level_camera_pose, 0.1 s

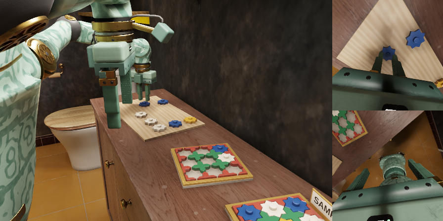R -86 169 457, 0 100 0, -4 0 -100, 110. L -107 367 1116, 0 100 0, 89 0 -46, 25. Base. Camera 1169, -1 36 93, 100 3 0
R478542364500600500496500400110 L473592529500600500589500454025 B500500500

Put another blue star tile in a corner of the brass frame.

L473593529
